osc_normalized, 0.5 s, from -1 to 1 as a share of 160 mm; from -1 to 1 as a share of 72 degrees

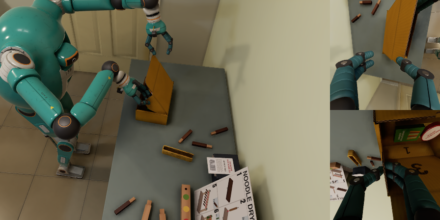R 550 -179 1001, 70 -2 -71, 9 99 6, 0, tips 0 -8 145, 12 5 145, -12 7 146. L 586 8 1145, 29 -20 -93, -95 2 -30, 49, tips 0 34 145, 12 -33 147, -12 -33 146. Base. Camera 580 -1001 1956, 4 63 -77, 99 5 10

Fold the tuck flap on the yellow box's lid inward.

[0.000, 0.000, 0.000, 0.000, 0.000, 0.000, 1.00, 0.000, 0.000, 0.000, 0.000, 0.000, 0.000, 0.000, 0.000, 0.000, 0.005, -0.511, -0.067, 0.000, 0.000, 0.000, 0.22, 0.000, 0.000, 0.000, 0.000, 0.000, 0.000, 0.000, 0.000, 0.000, 0.000, 0.000, 0.000]
